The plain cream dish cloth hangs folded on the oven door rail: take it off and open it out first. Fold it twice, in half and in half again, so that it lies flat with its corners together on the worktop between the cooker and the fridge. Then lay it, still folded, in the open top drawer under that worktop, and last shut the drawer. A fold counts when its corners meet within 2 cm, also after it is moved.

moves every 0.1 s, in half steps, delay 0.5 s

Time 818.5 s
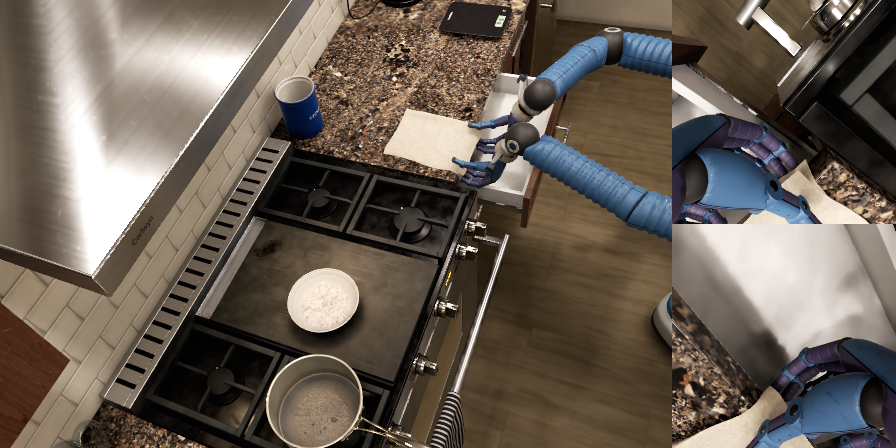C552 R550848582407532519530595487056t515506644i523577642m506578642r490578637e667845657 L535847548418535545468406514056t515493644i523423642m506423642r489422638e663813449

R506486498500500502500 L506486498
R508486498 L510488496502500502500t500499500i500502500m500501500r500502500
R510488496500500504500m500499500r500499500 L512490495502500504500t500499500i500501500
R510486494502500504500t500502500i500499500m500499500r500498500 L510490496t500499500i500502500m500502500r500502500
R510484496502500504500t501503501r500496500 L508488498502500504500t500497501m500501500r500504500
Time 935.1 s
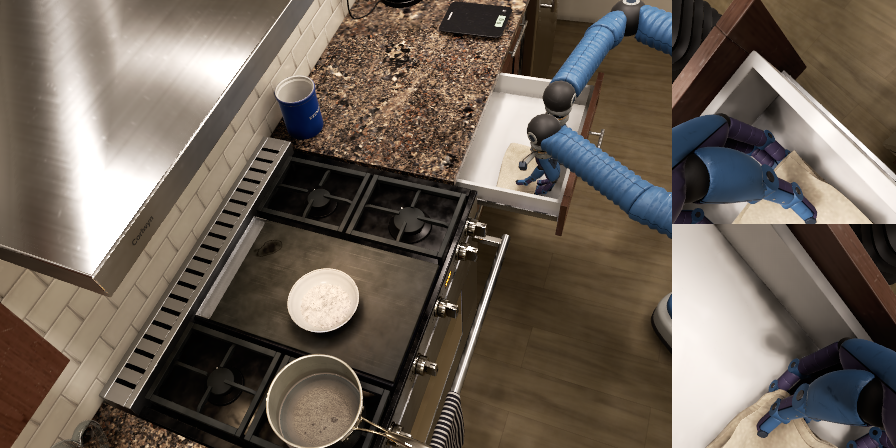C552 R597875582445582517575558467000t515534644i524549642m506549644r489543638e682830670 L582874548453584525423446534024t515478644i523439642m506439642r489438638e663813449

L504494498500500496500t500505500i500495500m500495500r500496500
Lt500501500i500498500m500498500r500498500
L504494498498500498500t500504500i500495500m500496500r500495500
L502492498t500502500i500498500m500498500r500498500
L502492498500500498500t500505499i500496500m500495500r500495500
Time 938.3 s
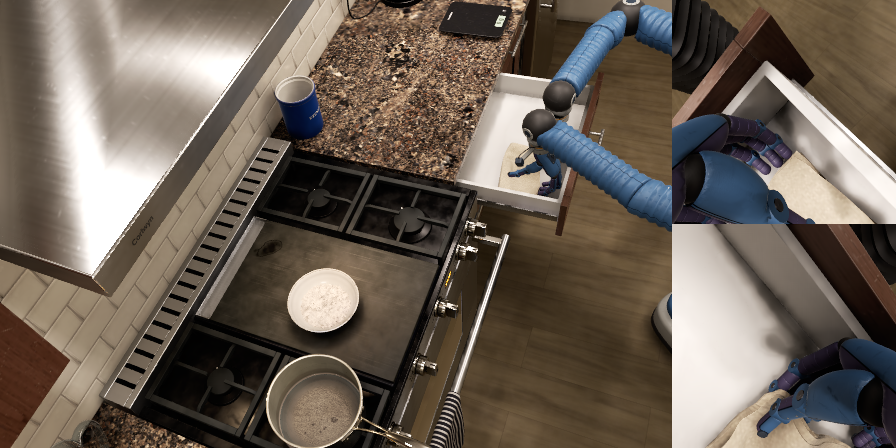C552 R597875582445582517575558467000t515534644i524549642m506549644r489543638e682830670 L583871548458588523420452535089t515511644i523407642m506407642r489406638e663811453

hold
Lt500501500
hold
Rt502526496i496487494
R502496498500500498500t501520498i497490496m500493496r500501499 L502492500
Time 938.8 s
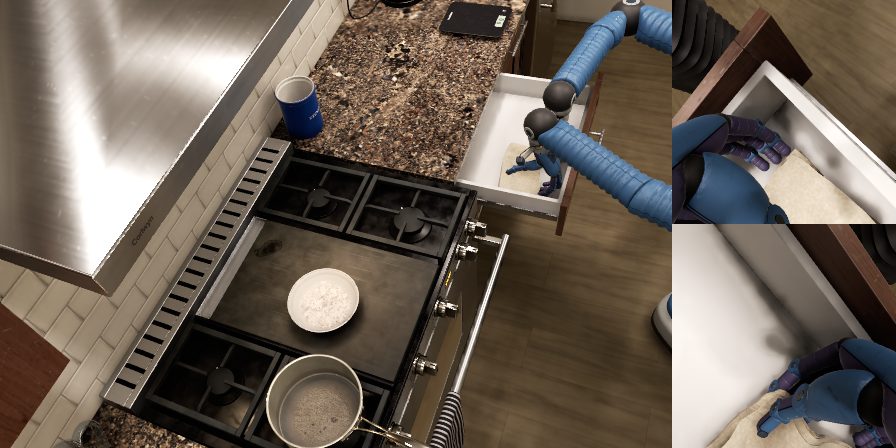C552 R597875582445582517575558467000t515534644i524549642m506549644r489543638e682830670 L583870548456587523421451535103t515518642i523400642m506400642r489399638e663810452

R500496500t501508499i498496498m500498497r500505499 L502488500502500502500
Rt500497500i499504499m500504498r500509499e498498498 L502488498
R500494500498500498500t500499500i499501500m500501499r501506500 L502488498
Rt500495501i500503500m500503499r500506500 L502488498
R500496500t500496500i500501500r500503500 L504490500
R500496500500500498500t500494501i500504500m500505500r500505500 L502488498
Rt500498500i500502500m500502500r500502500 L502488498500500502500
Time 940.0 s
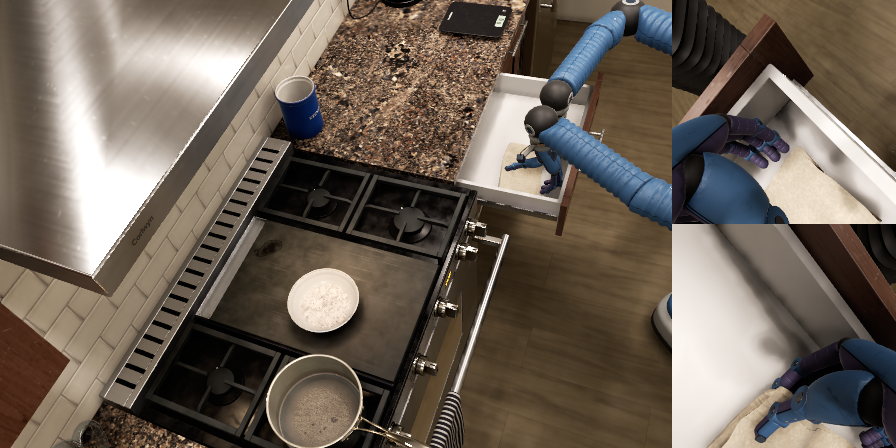C552 R596875582447583516576555466011t515528644i523554642m506555642r489555637e681830670 L582867548456586524421450535109t515521641i523397642m506397642r489396637e664809452

Rt500498500i500502500m500502500r500502500 L504486500502500502500t500499500r500501500
R502496498500500496500t500495500i500505500m500505500r500505500 L502486500t500496501i500502500m500501500
R502494498500500496500t500498500i500501500m500501500r500501500 L502486498t500499500i500501500
Rt500496500i500504500m500504500r500504500 L504486500500500502500t500497501i500501500m500501500
R504494500498500498500t500498500i500501500m500502500r500501500 L504488500t500501500m500501500r500501500
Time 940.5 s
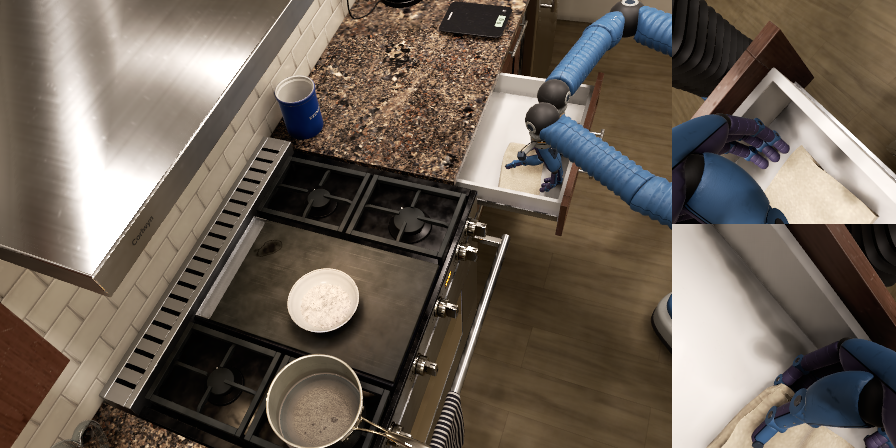C552 R596875582449585514578553466022t515523644i523560642m506560642r489561637e681830670 L582864548455586524422449535107t515519641i523398642m506397642r489397637e664807451

Rt500495500i500505500m500505500r500505500 L504490500t500498501i500502500
R504494498500500498500t500498500i500501500m500501500r500501500 L502490498t500501499i500501500m500501500r500502500
R502494498500500496500t500496500i500504500m500504500r500504500 L502490498t500498500i500501500
R502494498t500498500i500502500m500502500r500502500 L502490500502500502500t500493501i500504500m500503500
R504494498498500498500t501495500i500505500m500505500r500505500 L502488500t500499500i500501500m500501500
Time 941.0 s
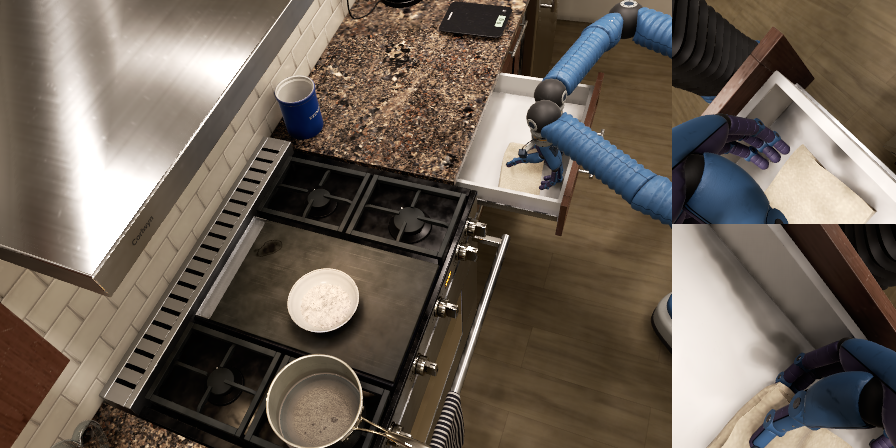C552 R596875582452587514579550465030t514519644i523564642m506564642r489565637e680831669 L582862548454585525422448534103t515517642i523399642m506399642r489398637e664806450

R504492498t501498500i500501500m500501500r500501500 L504488498t500502499m500501500
R504492500500500498500t500496499i500504500m500504500r500504500 L504490498500500502500
R504494500500500498500t500498500i500502500m500502500r500502500 L502490500
R502494498498500498500t500495499i500505500m500505500r500505500
Rt500499500i500501500m500501500r500501500
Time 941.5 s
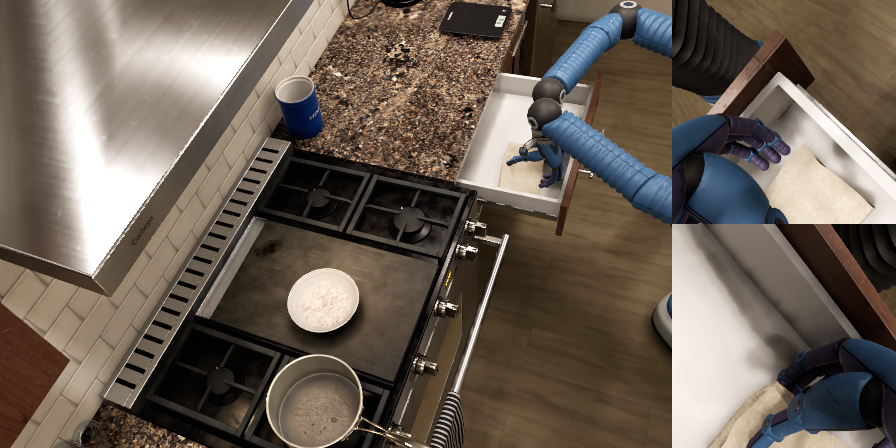C552 R597874582454588513581547465041t514513644i523569642m506569642r489570637e680832669 L582860548453585525422447534098t515514642i523402642m506400642r489400637e664805450

R502494498500500498500t500496500i500504500m500504500r500504500
Rt500498500i500501500m500501500r500501500
R502492500t500495499i500505500m500505500r500505500
Rt500498499i500502500m500502500r500502500
R504492498500500498500t500495499i500505500m500505500r500505500
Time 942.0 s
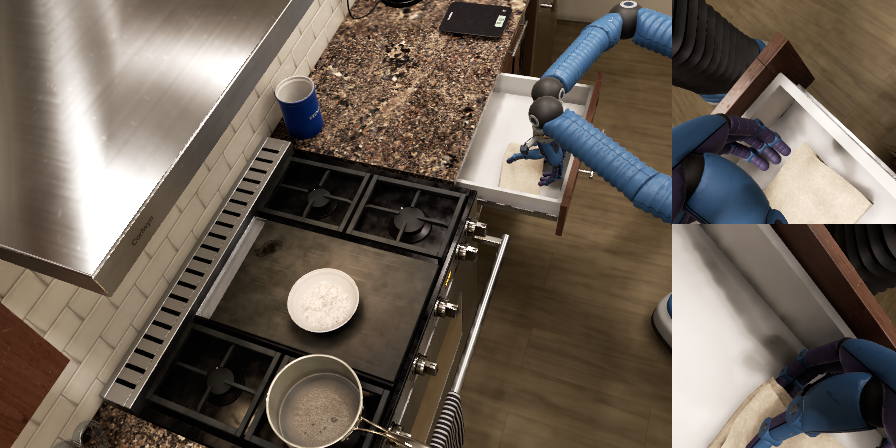C552 R597874581456589511582545464051t515508644i523574642m506574642r489575637e680832669 L582858549452584525423446534099t515516641i523402642m506401642r489400637e664804450

Rt500498500i500501500m500501500r500501500
R502494498498500498500t500495499i500504500m500504500r500504500
Rt500499500i500501500m500501500r500501500
R502494500t500496499i500504500m500504500r500504500
R502492500t500498500i500502500m500501500r500502500
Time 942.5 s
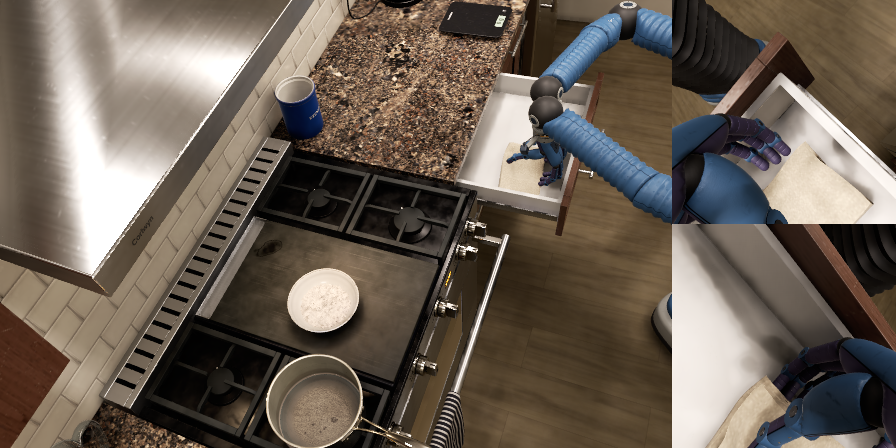C552 R597873582457589511582544464060t515504643i523579642m506579642r489580637e679832668 L582858549452584525423446534099t515516641i523402642m506401642r489400637e664804450

Rt500495499i500505500m500505500r500505500
R500492498t500499500i500501500m500501500r500501500
Rt500496499i500504500m500504500r500504500
R502494500t500498500i500502500m500502500r500502500
R502492500t500495499i500505500m500505500r500505500
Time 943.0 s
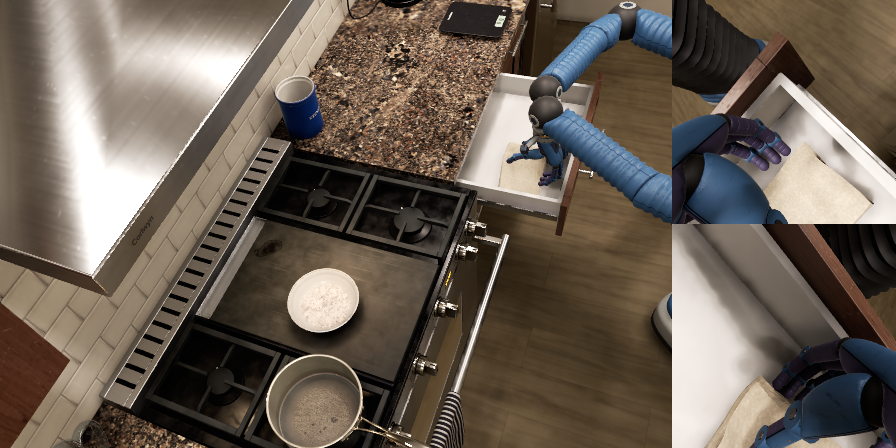C552 R597873581458590510583542463068t515500643i523583642m506583642r489583637e679832668 L582858549452584525423446534099t515516641i523402642m506401642r489400637e664804450

Rt500494502i500507500m500507500r500507500
Rt500490500i500510500m500510500r500510500
Rt501492500i500510500m500511500r500510500
Rt501489498i500509500m500510500r500509500
Rt500493498m500506500
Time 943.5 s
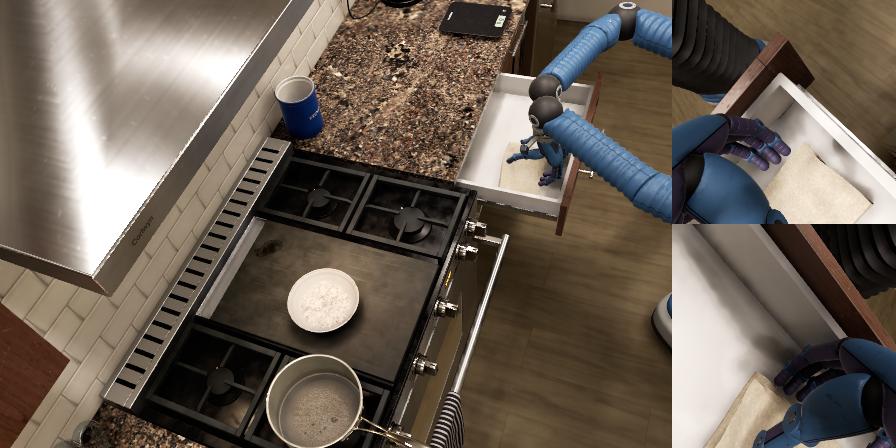C552 R597872581458590510583543463077t515495642i523588642m506587642r489589637e679832668 L582858549452584525423446534099t515516641i523402642m506401642r489400637e664804450

hold
R502480500t500501500i500498500m500497500r501498500 L502484496t500499500r500502500
R500446500500500504500t500505502i500499500m500499500 L496452494502500504500t500494501i500503500m500502500
R498416500498498506500t500502501i500501500r500499500 L492424490504500506500t500498500i500502500r500503500
R502406496498498506500t500503500i500498500m500497500r500497500 L491416482506502506500t500497501m500501500
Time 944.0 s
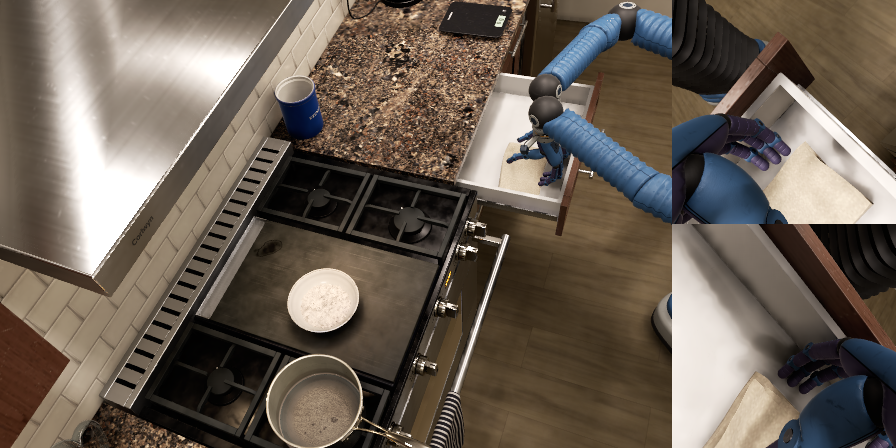C552 R597871581458590510583543463101t515485643i523601643m506601642r489601638e679832668 L582858549452584525423446534099t515516641i523402642m506401642r489400637e664804450

R508410494498498506500i500495500m500495500r500495500 L493420470506502506500t500492501i500505500m500503500r500503500e507454484
R514416489496496510500i500491500m500495500 L496426448506502508500t500500501i500502500e506452460
R521420485497494514500t500503499i500496500m500495500r500495500 L499426432508504510500t500501501i500502500m500504500r500503500
R529426481497494514500i500496500m500495500r500495500e502492502 L503432422508504510500t500501501i500501500m500501500e513456427
R533438477497496512500t499503502i500496500m500495500r500495500e506480506 L505440424506502508500t500493502i500505500m500501500e519454433
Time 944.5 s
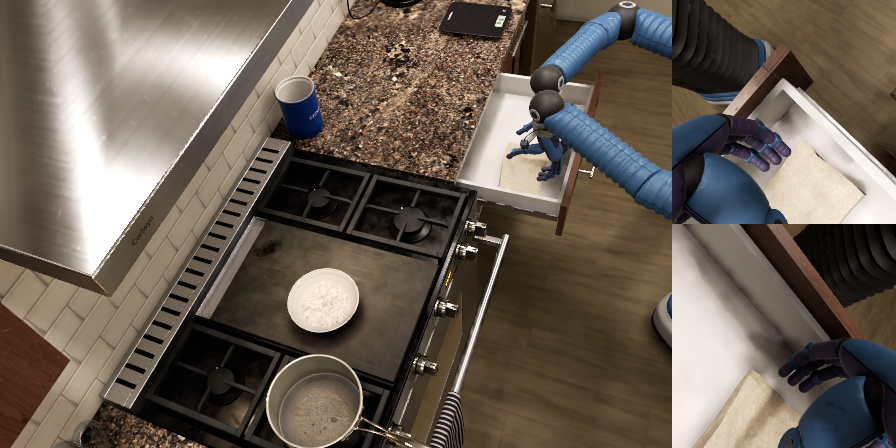C552 R596864582457589510582544464106t515482642i523603643m506603642r490603638e678831668 L581852548451583526424444534095t515512642i523403642m506402642r489402637e664800448

R537456476496496510500t499504501m500495500r500495500e510480510 L511452431506502506500t500500499i500501500m500501500e513472437
R539472476498498508500t500506500i500496500m500495500r500495500e510490510 L515472437t500500497i500499500
R541484472498498504500i500496500m500495500r500495500 L515480441502502502500
R543492470498498504500t500505500i500496500m500495500r500495500 L518484445502502502500
R545498468498498504500t500509499i500496500m500495500r500495500 L520486445504502500500
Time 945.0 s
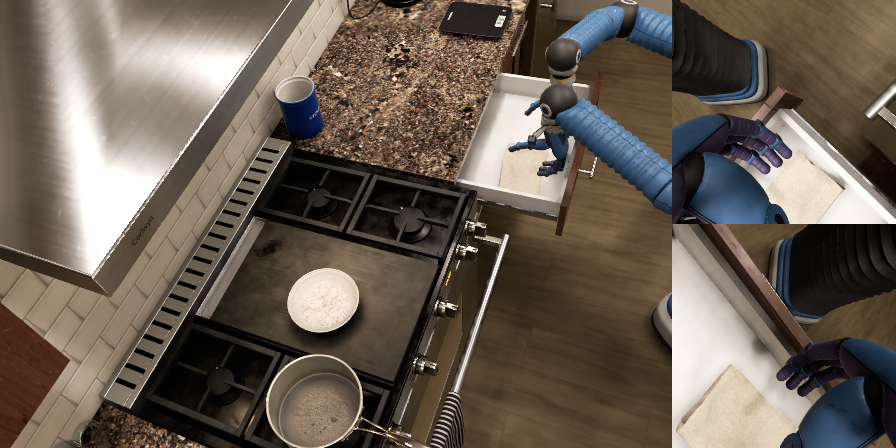C552 R600840578447585505579551466094t515487641i523596643m506596642r490596637e676828667 L579830534445577533430436531090t515511644i523407642m506407642r489406637e667786432

R549500468500498504500t500511500i500496500m500495500r500495500 L522488445
R549500466500498504500i500495500m500495500r500495500 L520490445502502502500
R547500466498498504500i500495500m500495500r500495500 L520490445502502502500
R547502468498498504500t500504501i500495500m500495500r500495500 L520490445
R545504470498498504500i500495500m500495500r500495500 L520490447502502500500
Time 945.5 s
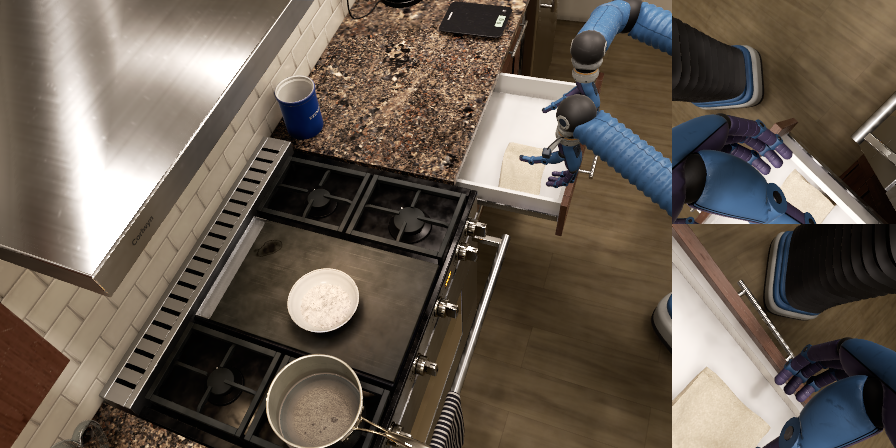C552 R610833571441581502576556466082t515491643i523589643m506588642r490588637e678825668 L582823517443573537433433530088t515510641i523408642m506407642r489406637e672781413

R543508472t500503500i500495500m500495500r500496500 L520490451502502502500
R537512474500498502500t500503500i500494500m500495500r500495500 L518490455502502502500
R531514479500498502500t500503500i500494500m500496500 L514492463
R525516485t500504501i500494500m500495500r500495500 L513494471
R522518489500500502500t500504501i500495500 L511494477
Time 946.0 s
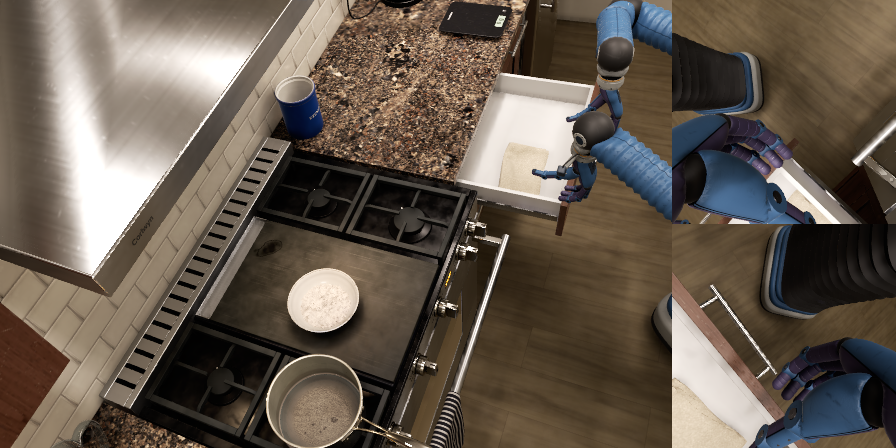C552 R621834563438578501574559467065t515502643i523582643m506580642r490580638e678825668 L586821504443572539433431529087t515510641i523408642m506407642r489406637e676782397

R518522491t500504500i500495500m500495500r500495500 L509494482
R516524491 L507496484
R514526491t500504500i500495500m500496500r500496500 L507496486
R512526493t500505500m500497500 L507496488
R510528496500498502500t500505500i500495500m500496500r500496500 L507496488
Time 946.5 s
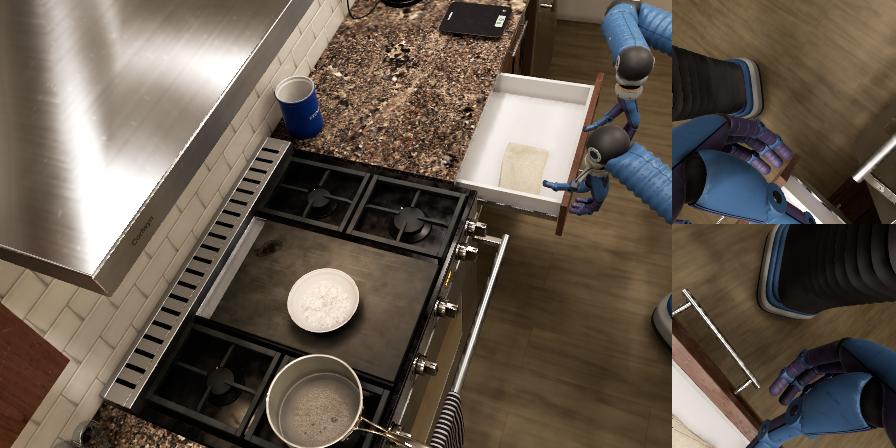C552 R631839556436577500573561468050t515507644i523572643m506572642r490572638e677826668 L590819492443571541434430529087t515510641i523408642m506407642r489406637e681783386

R510528496t500505500m500497500 L508496490
R508526498t500505500i500496500m500495500r500495500 L506496492
R504524498t500505500 L504498492
R500520500500500502500t500505500i500495500m500495500r500495500 L504498492
R498518500t500505500 L506496494
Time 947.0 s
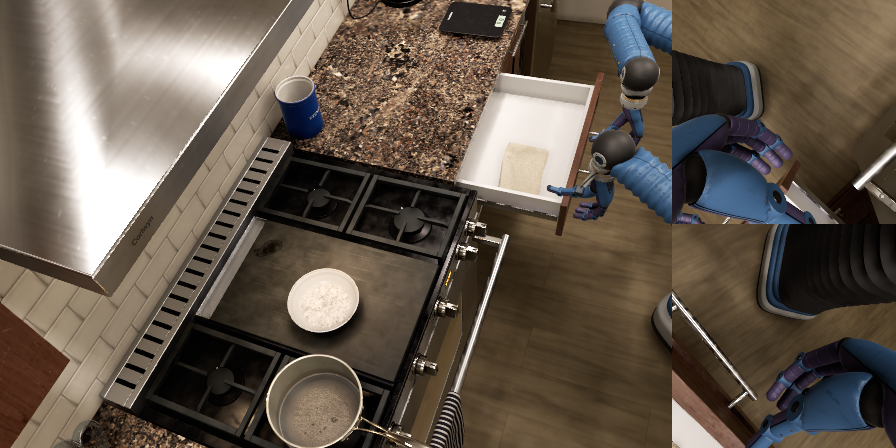C552 R634846554435576500572561468036t515514644i523565643m506565642r490566638e679826669 L592819488443571541434430529087t515510641i523408642m506407642r489406637e683783383

R498516500t500505500i500495500m500495500r500495500
R496516502t500505500m500497500 L504496498
R494516502502500502500t500505500i500495500m500495500r500495500
R494516502t500504500
R494514502t500504500i500495500m500495500r500495500 L502496498
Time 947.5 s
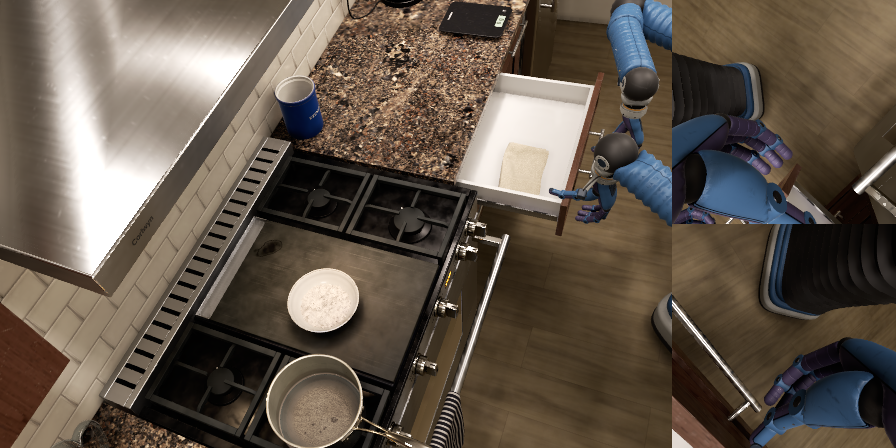C552 R635854554434575499572562468022t515522644i523559643m506559642r490560638e683825671 L593819486443571541434431529087t515510641i523408642m506407642r489406637e684783381

R494514502t500504499i500494499m500495499r500495500
R496512502i500494499m500495499r500495500
Rt500504499m500496500r500496500
R502498500t500505499
Rt500504500i499498499m500500499
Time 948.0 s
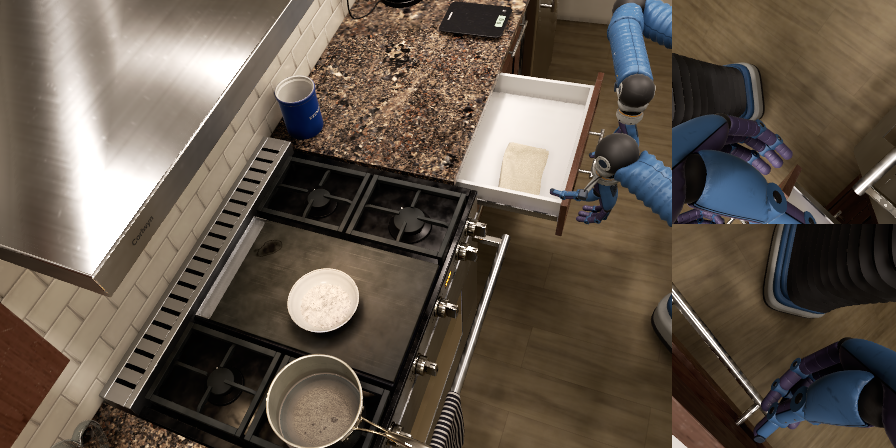C552 R633860555433575500571563469008t515529644i523552643m506552642r490553638e684825672 L593819485443571541434431529087t515510641i523408642m506407642r489406637e684783381

Rt500509500i498494498m500498499
R498496500500500502500t500504500i499496499m500499500
R490496502m500499500
R484496507
R482494507
